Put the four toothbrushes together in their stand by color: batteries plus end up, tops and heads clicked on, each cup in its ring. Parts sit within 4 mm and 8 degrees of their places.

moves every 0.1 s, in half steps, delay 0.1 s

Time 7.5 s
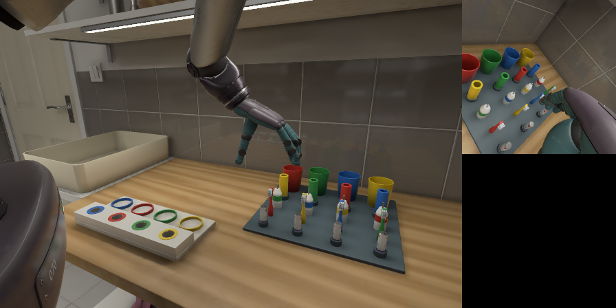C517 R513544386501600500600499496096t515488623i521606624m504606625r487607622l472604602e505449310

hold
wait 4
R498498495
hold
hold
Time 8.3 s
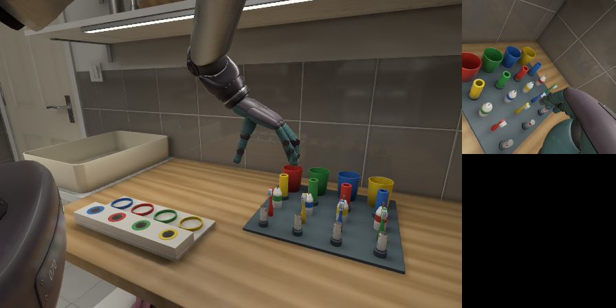C517 R512544386500600500600500496096t515488623i521606624m504606625r487607622l472604602e505449310

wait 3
Ri501500500r500487501l500497502
Ri502500500m501500500r500460494l502476507
Ri502500500m502500500r502439468l506444494
Rm502500500r503449451l507439465
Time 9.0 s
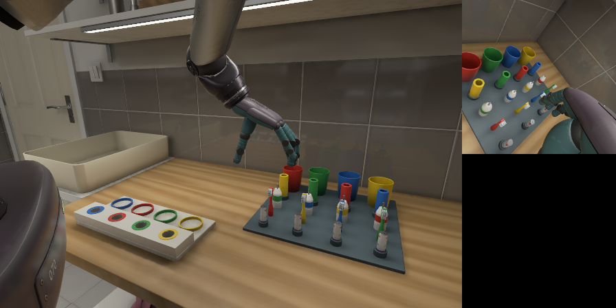C517 R512544386500600500600500496096t515488623i522605624m504606625r487578620l473589608e505448310

Rr502476453l504462454
Rr501495474l501490464
Rl500501488
Rt500502501i501497501m500498500r500500497l501501495
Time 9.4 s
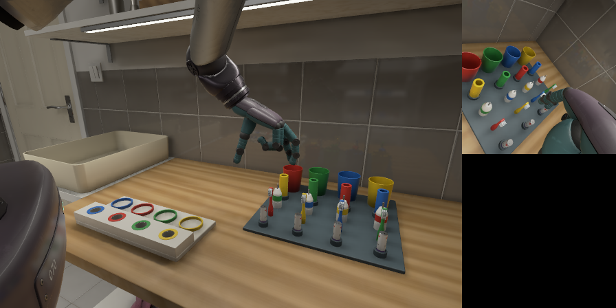C517 R512544386500600500600500496096t515488623i523606624m506606625r490540568l478538563e505448310

R504494506t500512501i501485501m500488500
R510486517
R522484540t500513501i500489500m500488500
R535484565t500512500i500490500m500488500
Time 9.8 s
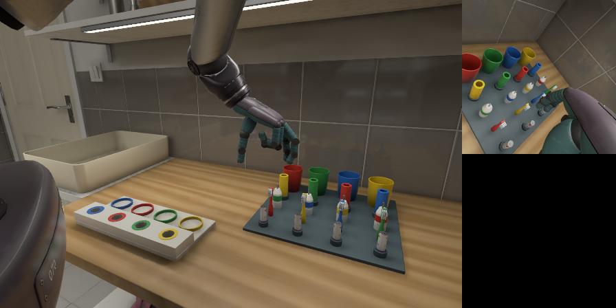C517 R513543387500600499600500496079t515499624i524591626m506595625r490540566l479539560e505449311

R548492589502500501500t500513500i500488500m500488500
R558498606t500511500i500489500m500488500
R560516612t500511500i500489500m500488500
R557538608t500510500i500495500m500490500e500584585
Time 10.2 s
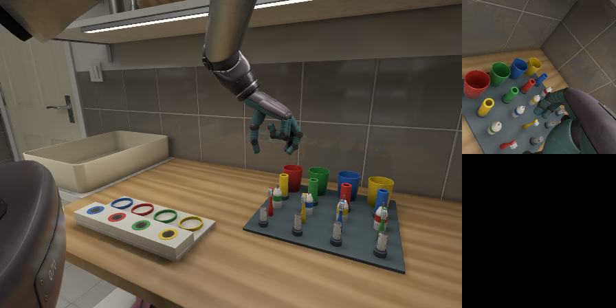C517 R521542402499600500600501496052t515513625i524579626m506581625r490540566l479539560e505456321

R549564592t500502500i500495500m500495500
R538584569t500503500m500497500
R525588544t500506499i499495499m500496499l500500499
R512578523t500501500i500499500m500499500
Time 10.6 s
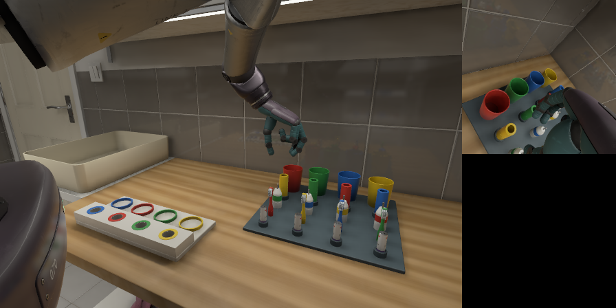C517 R529552417499600500600501496039t515519625i524572626m506573625r490540566l479539560e504470333

R505556509t500501500i500501500
hold
hold
hold
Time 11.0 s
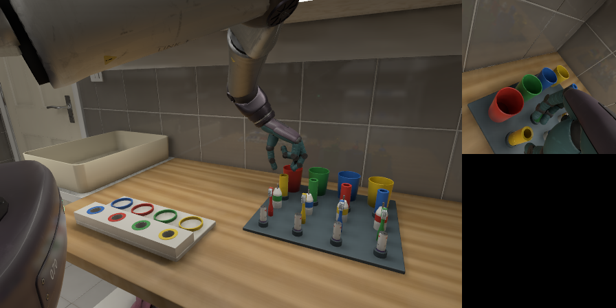C517 R530561419500600500600500496036t515521624i524572625m506572625r490540566l479539559e504474335

hold
hold
R501508498
R503518499500498500500
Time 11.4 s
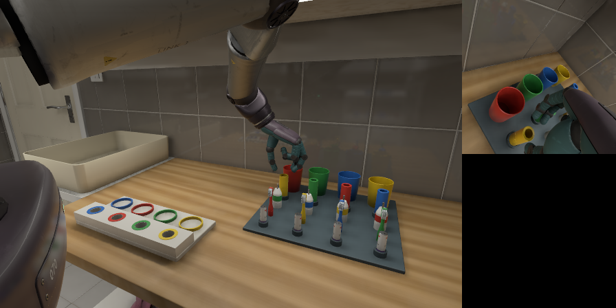C517 R530562419500600500600500496036t515521624i524573625m506572625r490540566l479539559e504474335

R503532499
R503538499
R501538498
R500532500
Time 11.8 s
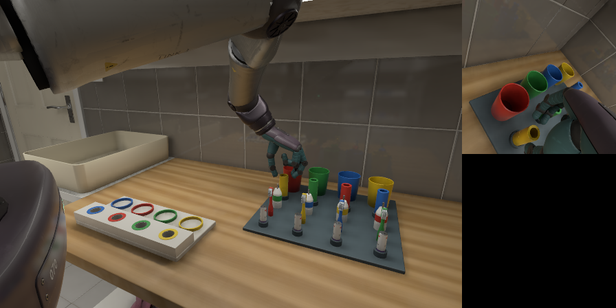C517 R530567419500600500600500496036t515521624i524573625m506572625r490540566l479539559e504478337

R499520497
hold
hold
hold
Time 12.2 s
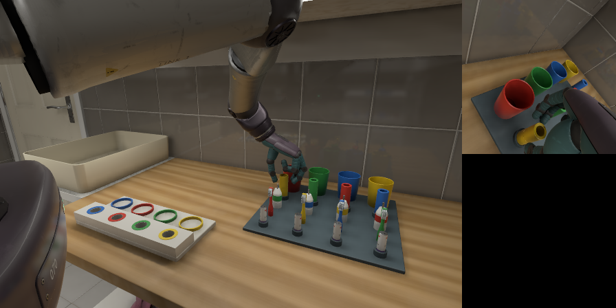C517 R530570419500600500600500497036t515521624i524573625m506572625r490540566l479539559e504479337

hold
Rt501509500i497488500m498488500
hold
hold
hold
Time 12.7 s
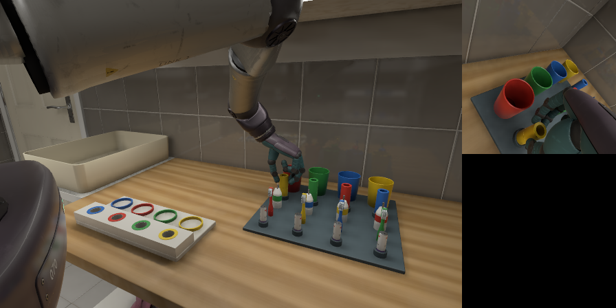C517 R530570419500600500600500496019t516528625i521563626m504561625r490540566l479539559e505479337

Rt500503500i500496499
Rt500505499i500495499
Rt500507499i500494498
Rt500508498i500493498
Rt500509497i499493497
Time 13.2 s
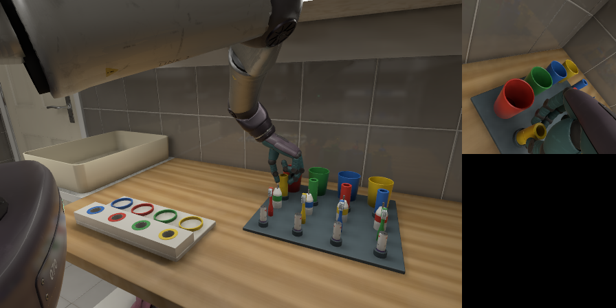C517 R530570419500600500600500496017t516529625i521561626m504561626r490540566l479539559e505479337

Rt501510496i499493497
hold
hold
hold
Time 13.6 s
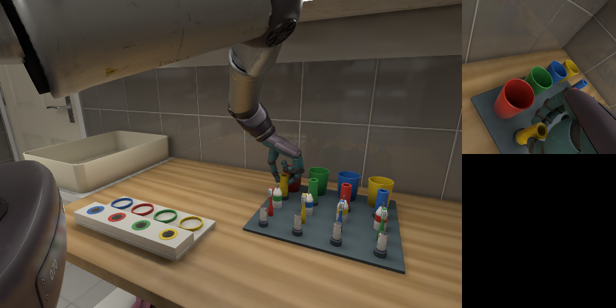C517 R530570419500600500600500496016t515530624i521561625m504561626r490540566l479539559e505479337

R499484497
R499468497
R495444496
R489428491
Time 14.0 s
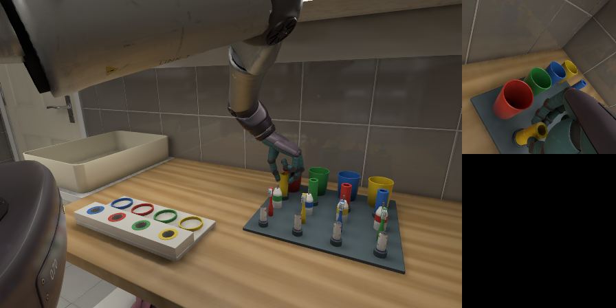C517 R530568419500600500600500496016t515530623i521561625m504561626r490540566l479539559e504477336

R476420481
R459424469
R445444456
R432466446
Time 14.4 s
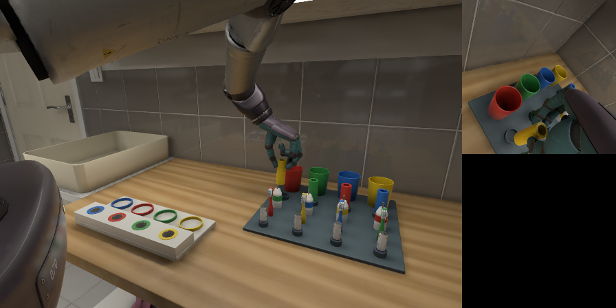C517 R526556416500600500600500497016t515530623i521561625m504561626r490540566l479539559e504468332

R415484434e500460470
R402494424e500462470
R391498415e497462472
R385498413e492462479
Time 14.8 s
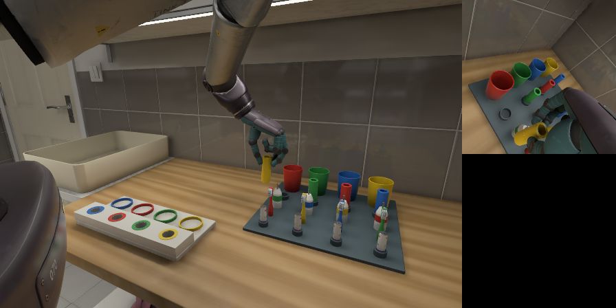C517 R513553406500600500600500496016t515530623i521561625m504561626r490540566l479539559e504460327

R383500409e488462484
R383498409500502500500e484466491
R383498409e482470496
R383498409e481474503
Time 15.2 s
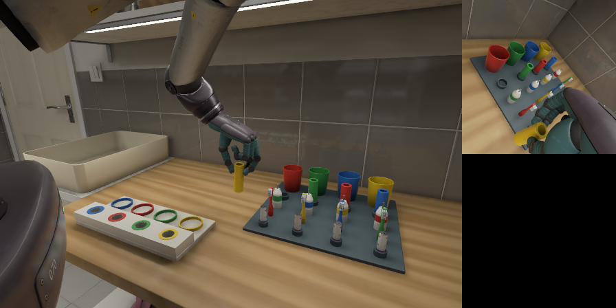C517 R494553392500600501600500496016t515530623i521561625m504561626r490540566l479539559e502454324

R382500411e478480510
R384500412e477484518
R388502416e474490526
R397504420e476498531
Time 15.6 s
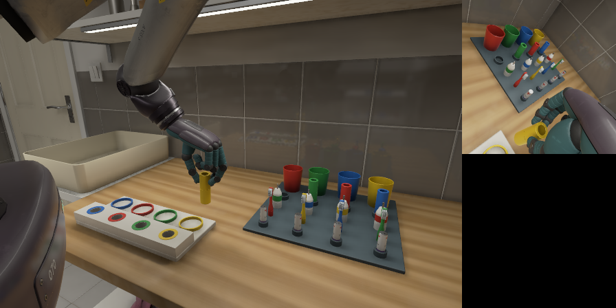C517 R475553378501600501600500496016t515530623i521561625m504561626r490540566l479539559e498451326

R417508435498500499500e477502533
R437514450
R462524468
R479530482
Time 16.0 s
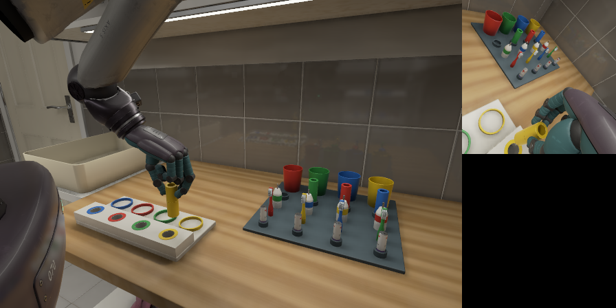C517 R462555369501600501600499496016t515530623i521561625m504561626r490540566l479539559e495452332

R492524492
hold
hold
hold
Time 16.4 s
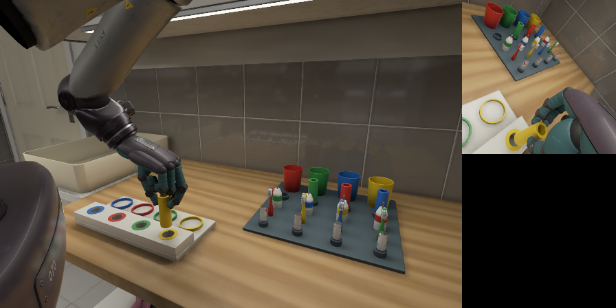C517 R461558367501600500600499496016t515530623i521561625m504561626r490540566l479539559e495454334

hold
R498504499498500499500
R497510501495500496500
R497518501493500495500
R499524502494500493500
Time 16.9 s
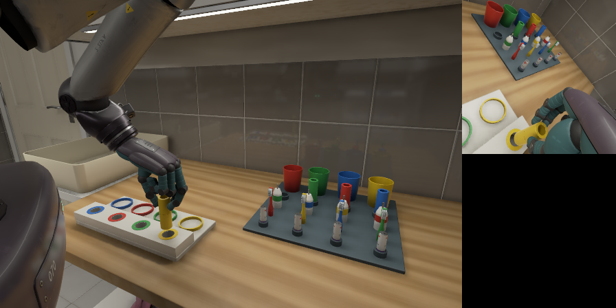C517 R461560368502600498600498496016t515530623i521561625m504561626r490540566l479539559e494455336

R500524500495500496500
R498522499
R499524497
R499526497
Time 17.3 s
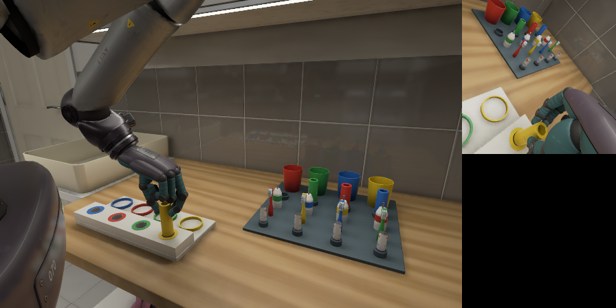C517 R461564368504600496600496496016t515530623i521561625m504561626r490540566l479539559e493459340

R499528497
R499528497
R499520497
hold
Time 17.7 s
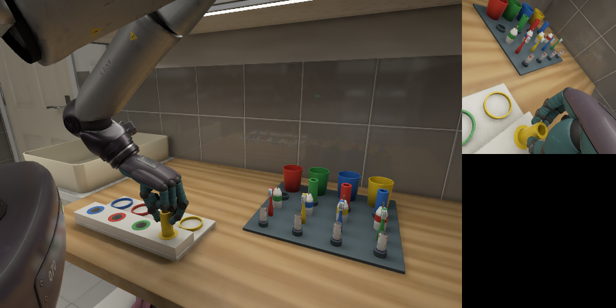C517 R461569368504600496600496496016t515530623i521561625m504561626r490540566l479539559e493462342

hold
hold
hold
Rt500500501i500500501
Rt500499500i500499500m500499500
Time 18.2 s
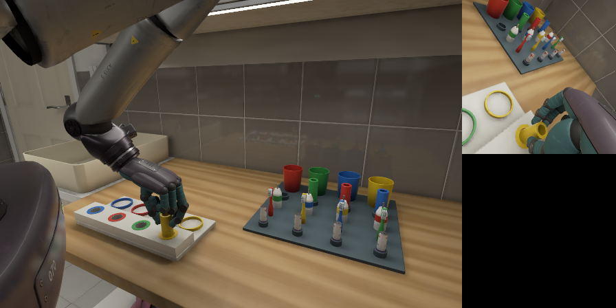C517 R461569368504600496600496496017t515530624i521562625m504561626r490540566l479539559e492462342

R499484497t500498500i500502500m500502500
R501468498t500497499i500504499m500505500
R504444500t500492500i500510500m500512500e504464471
R512426503t500493500i501509500m501510500e506450457
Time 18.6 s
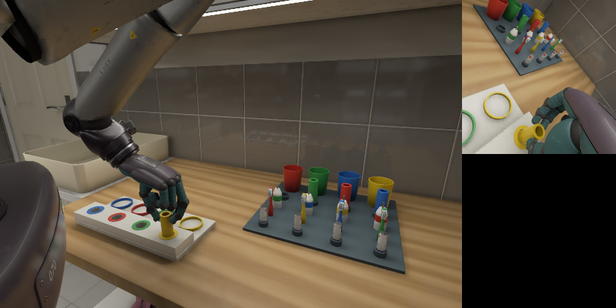C517 R461565368504600496600496496026t515526623i521566625m504567626r490540566l479539559e493459340

R526420509t500496501i502506501m502506500e511446444
R543426517i502502500e514450438
R559448526e518466444
R573470532502500501500e524480449
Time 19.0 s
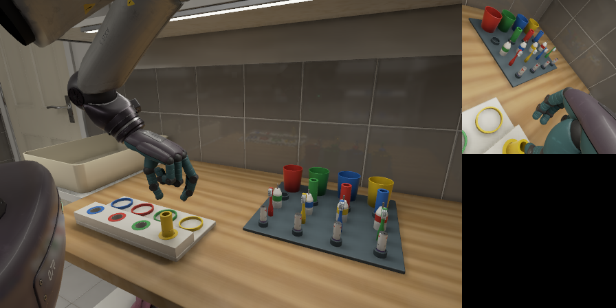C517 R467554371504600496600496496036t515521624i523572625m506573626r490540566l479539559e495451331

R591486542e529494454
R607494549502500501500
R618496554502500501500
R625498555504500502500
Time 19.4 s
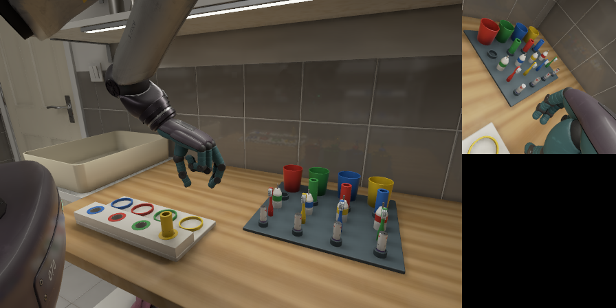C517 R485552380503600496600497496036t515521624i523572625m506573626r490540566l479539559e499451324

R626498555
R626498555e528522475
R626498557502500501500e527528483
R626498555504500502500e526532490
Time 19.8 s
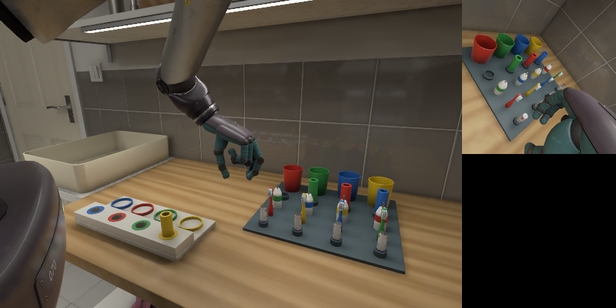C517 R503552388502600497600498495036t515521624i523572625m506573626r490540566l479539559e504454320

R628498556e524534495
R628498556
R626502555502500501500
R624506556504500502500
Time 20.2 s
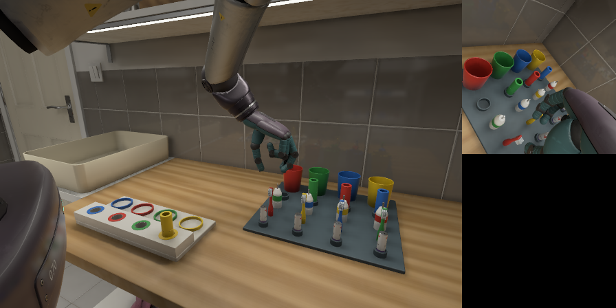C517 R523552398501600498600499495036t515521624i523572625m506573626r490540566l479539559e507459320

R620512555
R615516552
R599522543
R576528536502498501500
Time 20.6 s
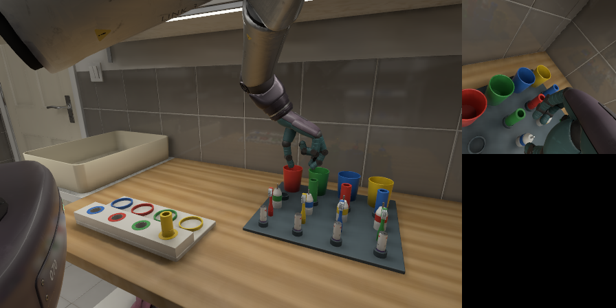C517 R542555407500600499600500495036t515521624i523572625m506573626r490540566l479539559e509468324

R548534521
R526536511
R509526504503500499500
hold
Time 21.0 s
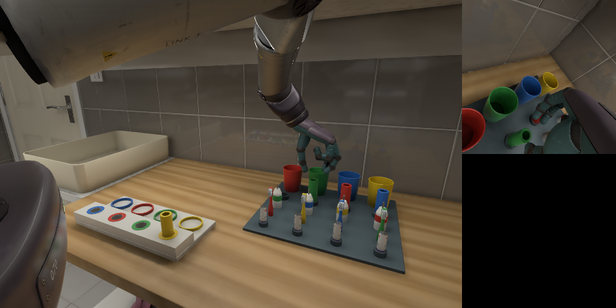C517 R548561410499600499600501496036t515521624i523572625m506573626r490540566l479539559e510474327

hold
hold
hold
R499510497
R497520497
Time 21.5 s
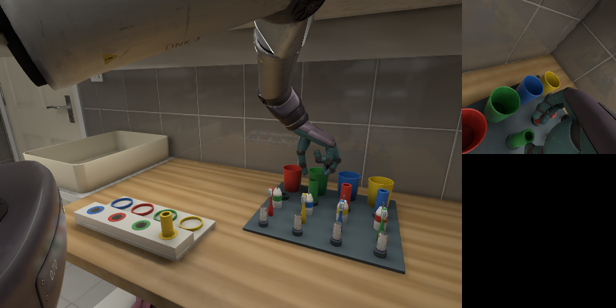C517 R548561410499600500600501496036t515521624i523572625m506573626r490540566l479539559e510474327

R497532497
R499538497
R499538497
R499534497
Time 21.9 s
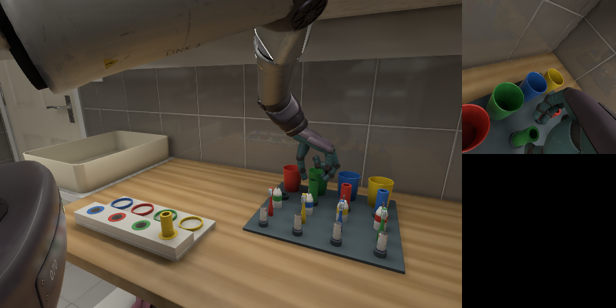C517 R548566410499600500600501496036t515521624i523572625m506573626r490540566l479539559e510478328

R499522497
hold
hold
hold
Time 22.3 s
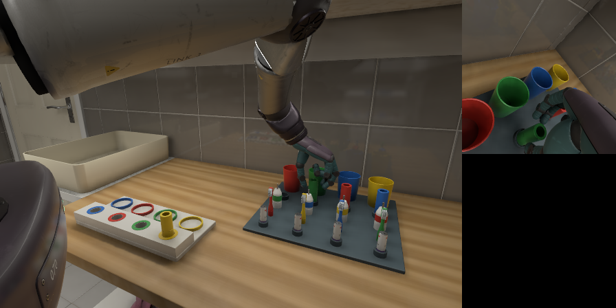C517 R548570410499600500600501496036t515521624i523572625m506573626r490540566l479539559e510479329

hold
Rt501509500i498488500m498488500
hold
Rt501507500
Rm500497499
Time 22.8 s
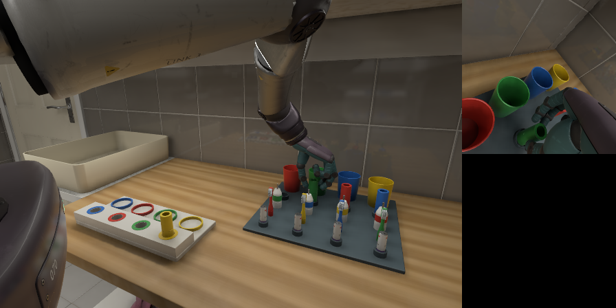C517 R548570410499600500600501496019t516528625i522562626m504563626r490540566l479539559e510479329

Rt500503500i499498500m500498499
Rt500504499i499497499m500498498
Rt500506498m501497498
Rt500507498i499496499
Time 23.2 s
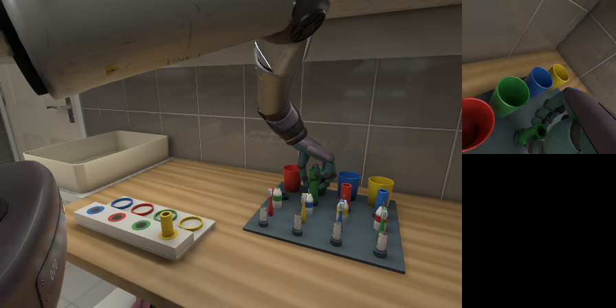C517 R548570410499600500600501496017t516529625i521561626m504561625r490540566l479539559e510479329

Rt500508498m501497499
Rt500508498i500496499
hold
hold
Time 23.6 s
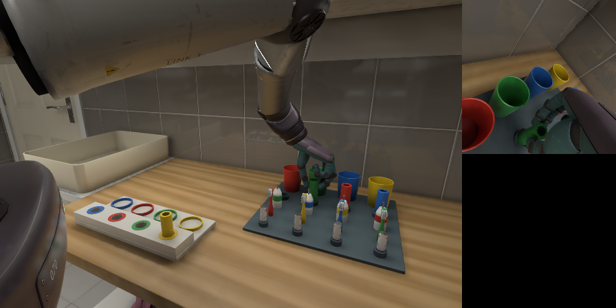C517 R548570410499600500600501496017t516529624i521561626m505561625r490540566l479539559e510479329

R499484497
R499468497
R495444496e500476489
R490426493e499462482
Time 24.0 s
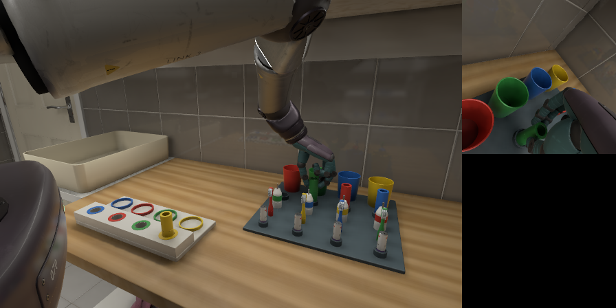C517 R548568410499600500600501496017t516530624i521561626m505561625r490540566l479539559e510477328

R474412489e496450479
R457406483
R435422478
R422444473
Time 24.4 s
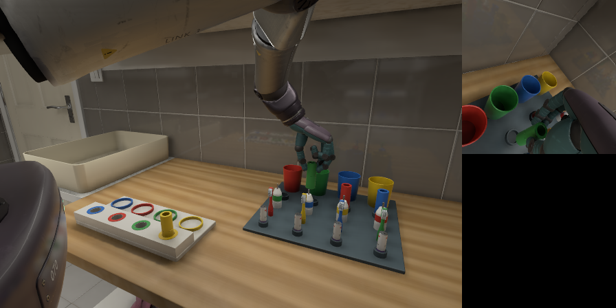C517 R544554409500600500600500496017t516530624i521561626m505561625r490540566l479539559e509468324

R403468466498502499500
R390484463
R374494458
R367498455e485466495
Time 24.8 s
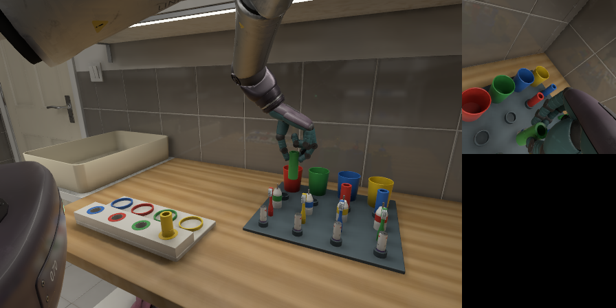C517 R528549404500600500600500495017t516530624i521561626m505561625r490540566l479539559e506460322

R363498453
R363498453
R361498454
R361500452
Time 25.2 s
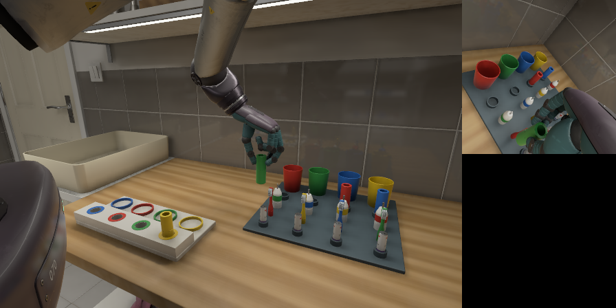C517 R504549396500600500600500495017t516530624i521561626m505561625r490540566l479539559e503454322

R361500452e474484526
R363500453e471488531
R363498453e468492538
R363500453e465494546
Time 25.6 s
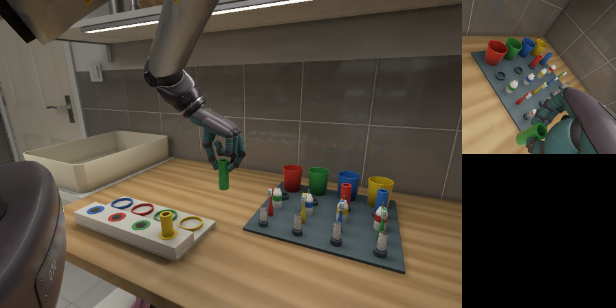C517 R482549389500600500600500495017t516530624i521561626m505561625r490540566l479539559e498452327

R361502454e459500554
R363506453e454506561
R367512455e451514566
R375518456
